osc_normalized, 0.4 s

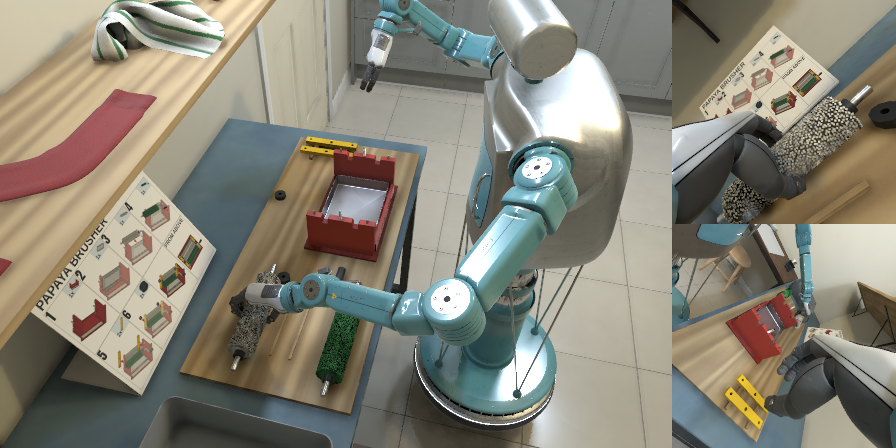R 426 -327 241, 30 -5 -95, 18 98 0, 35, tips 15 22 125, 21 72 125, 4 72 125. L 644 339 45, 34 -4 -94, -93 13 -34, 49, tips 15 -15 124, 21 -79 125, 4 -79 125. Base. Camera 366 1063 1086, 8 -70 -71, -100 -10 -2

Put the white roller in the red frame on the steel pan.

[0.000, 0.000, 0.000, 0.000, 0.000, 0.000, 0.27, 0.000, 0.000, 0.000, 0.000, 0.000, 0.000, 0.000, 0.000, 0.000, -0.046, -0.104, 0.506, -0.005, 0.019, -0.012, 0.29, 0.000, -0.010, -0.006, -0.002, 0.017, -0.008, 0.004, 0.017, -0.002, 0.000, 0.000, 0.000]
